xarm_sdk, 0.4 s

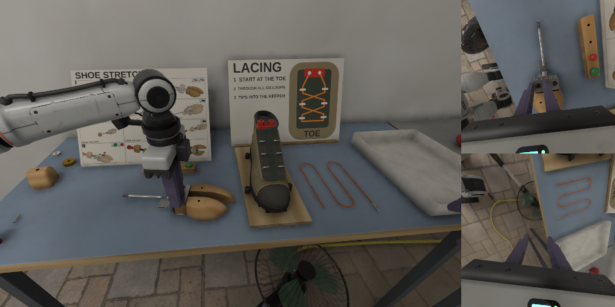R 387 -352 144, 32 -11 -94, 91 -22 34, 48. L 491 160 52, 0 0 -100, 100 2 0, 23. Base. Head 4 36. Camera 157 7 427, 81 6 -58, 8 -100 0
right.set_servo_cartesian([387.1, -352.2, 144.4, 160.0, 1.5, 75.7])
right.set_gripper_position(320)
left.set_servo_cartesian([490.5, 160.3, 52.0, 179.9, 0.1, 91.0])
left.set_gripper_position(155)
base.move(0.0, 0.0, 0.0)
head.move(4.3, 35.5)

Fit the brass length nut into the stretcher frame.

right.set_servo_cartesian([387.1, -352.1, 144.1, 160.1, 1.5, 75.7])
left.set_servo_cartesian([493.4, 178.4, 81.7, 179.1, -1.4, 88.3])
left.set_gripper_position(374)
base.move(0.0, 0.1, 0.0)
